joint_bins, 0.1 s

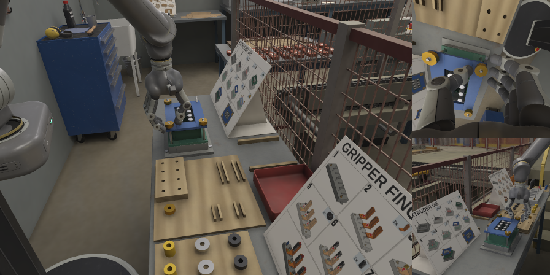R joints 22 23 34 121 -32 47 -166, 502 62 995, 0 0 -100, -100 2 0, 34, tips 0 -30 176, 30 27 178, 0 27 178, -30 27 178. Torso joints 816. Base. Camera 340 -745 1427, 29 80 -53, 93 -36 -4

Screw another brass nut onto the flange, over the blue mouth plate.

126 128 127 128 129 128 134 44 128 133 127 128 125 128 128 124 128 128 124 128 128 128 128 128
